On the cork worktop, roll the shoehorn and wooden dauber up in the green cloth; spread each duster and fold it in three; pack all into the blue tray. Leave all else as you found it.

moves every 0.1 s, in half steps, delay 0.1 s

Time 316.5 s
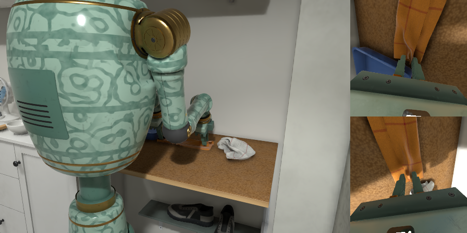C515 R535607532516593534537463585023e500563446 L483606553516593534464537414018e403552521

R497472492488500505500 L497472492488500505500
R495472492488500505500 L497470492488500505500
R495468492490500505500 L501466490490500505500
R493464493490498505500 L505464488490500505500
R491460493492500505500 L507462487492500505500
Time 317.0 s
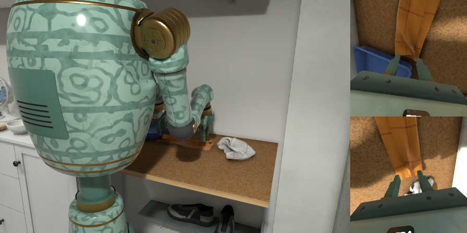C515 R534599530512596525538473588045e504561449 L482598551512596524462527411045e405551522

R491462493492500503500e529490508 L509462487492500505500
R494468495494500503500 L509468489494500503500
R495476494494500503500 L507476491496500502500
R496486496 L503486494
hold
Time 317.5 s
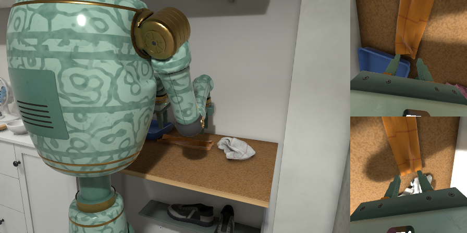C515 R532590528509598519539479590045e510558451 L485590548509598519462521410045e410548523

hold
L500500500
R500502500500500500494
R504510504498500502500
R507520509496500502500
R509528513494500503494
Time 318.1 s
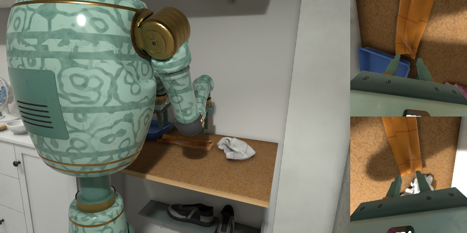C515 R533592529508598518539480590039e510558452 L485590548509598519462521410045e410548523

R513530515494500503500
R513532513496500502495
R509530511496500502500
R505528508
R502524504
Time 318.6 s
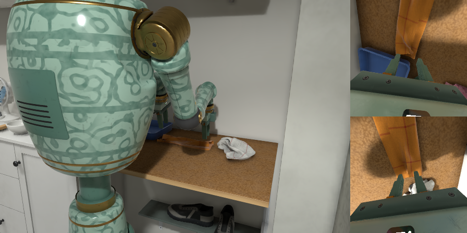C515 R536601532506599513539486591028e509555457 L485590548509598519462521410045e410548523

R502522502
R502520502
R500518500
R500516500
R500514500
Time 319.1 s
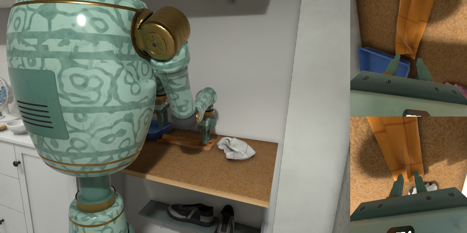C515 R536607533506599513539486591028e507555459 L485590548509598519462521410045e410548523

R500510500
hold
hold
hold
hold
R500500500492500503497
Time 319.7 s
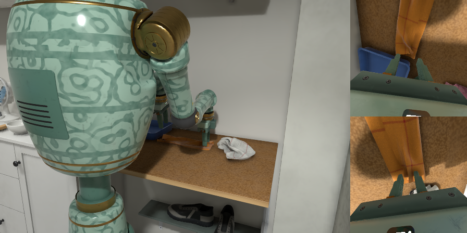C515 R536609533506599513539486591028e507555459 L485590548509598519462521410045e410548523

R500502500484500505500
R500502502483500508500
R500502502485500507497
R498502500
R498504498498500502497
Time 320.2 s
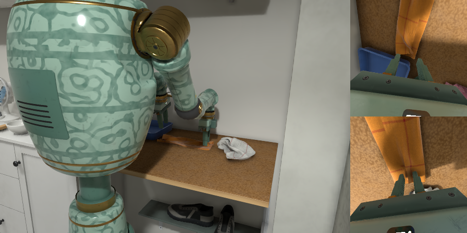C515 R536609534501600501540499592022e510548465 L485590548509598519462521410045e410548523

R500506498
R502506500500500500497
R500506500
R500504500500500500497
hold
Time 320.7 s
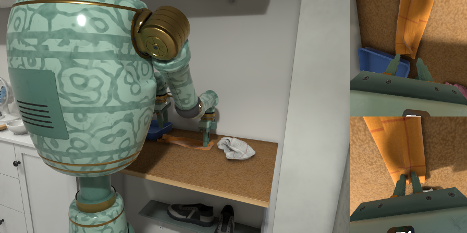C515 R536611533500600500540500592013e510547466 L485590548509598519462521410045e410548523

R500500498500500500497
hold
R500500500500500500497
hold
hold
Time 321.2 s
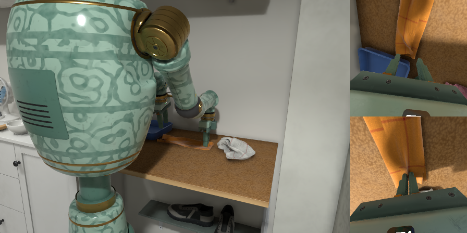C515 R536611533500600500540500592005e510547467 L485590548509598519462521410045e410548523

R500502498
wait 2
R498502496500500500531
R495502492
R495502488
R495502486
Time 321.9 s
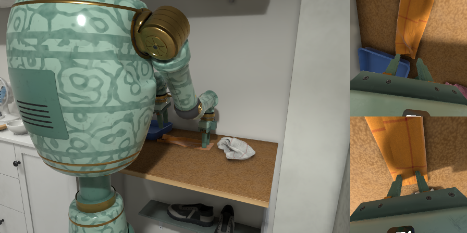C515 R536611533500600500540500592036e510548466 L485590548509598519462521410045e410548523

R495502486
R495502488
R495498490
R497494492
R498484496
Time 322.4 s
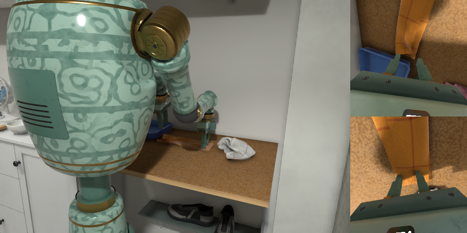C515 R535611530500600500540500592036e509551463 L485590548509598519462521410045e410548523

R500472498502500500500
R502462496504500498500
R503456494508500495500
R505454494512500495500
R505454494514500495500
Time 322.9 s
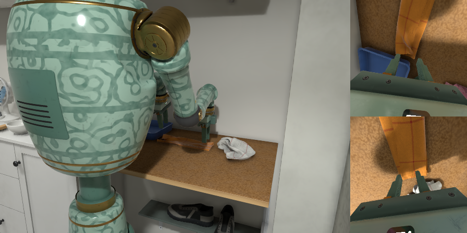C515 R535602529503600505540494592036e509553459 L485590548509598519462521410045e410548523

R503460494512500495500
R503470494508500495500
R502484496
R500494500
hold
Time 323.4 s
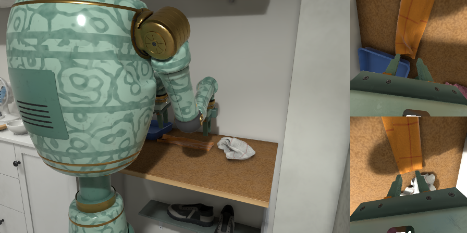C515 R536594528506599513539486591036e510556455 L485590548509598519462521410045e410548523

hold
B500500499
B501500490
B501499473
B502498456
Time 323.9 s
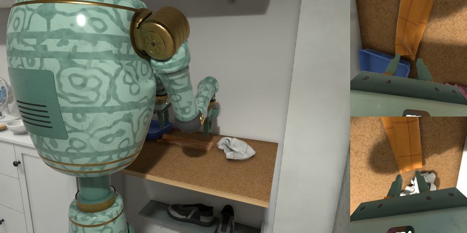C515 R538594526506599512541486590036e510556454 L487590547509598519460521411045e411548523

B503497444
B503497441
B503498446
B502499458
B501499475
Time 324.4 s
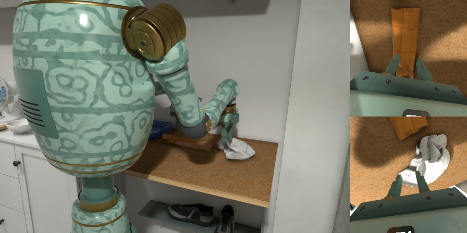C515 R556594504508599511558486580036e514556440 L510590535513598517443521421045e430548527

hold
hold
hold
hold
hold
